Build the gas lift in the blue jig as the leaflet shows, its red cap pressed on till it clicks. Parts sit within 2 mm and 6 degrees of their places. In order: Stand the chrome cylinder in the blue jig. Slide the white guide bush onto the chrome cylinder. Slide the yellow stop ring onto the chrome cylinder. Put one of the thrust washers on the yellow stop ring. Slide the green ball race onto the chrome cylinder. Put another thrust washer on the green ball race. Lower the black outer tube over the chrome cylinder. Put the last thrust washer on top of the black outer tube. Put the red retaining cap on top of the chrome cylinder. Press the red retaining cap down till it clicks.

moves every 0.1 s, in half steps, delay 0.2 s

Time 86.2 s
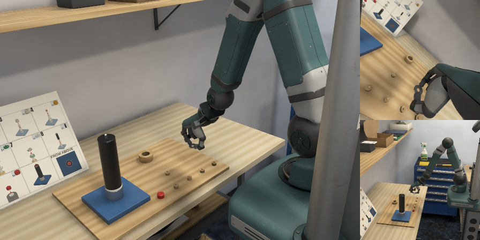C526 R502636490500600501439499579009t518529607i518563608m506545565e548507435

R416438450499476502500
R414440449500476500500
R414442449500476500500
R411442450499478502500
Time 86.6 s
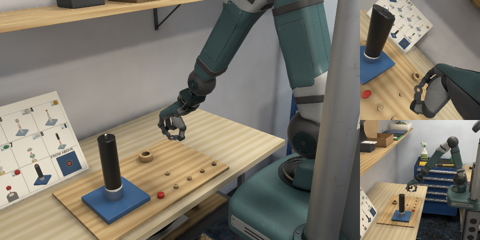C526 R485623481500600501426500568010t517529607i518563608m506545564e551504425

R412444448499480502500
R412448448499480502500
R411452447500480500500
R412458445498480499500
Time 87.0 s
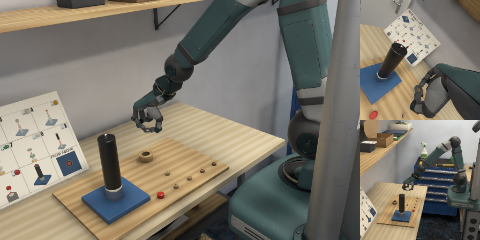C526 R468611471500600501416500555010t517529607i518563608m506545564e551503421

R415466447500482500500
R427480454499486502500
R447496464499490502500
R469506477499494502500
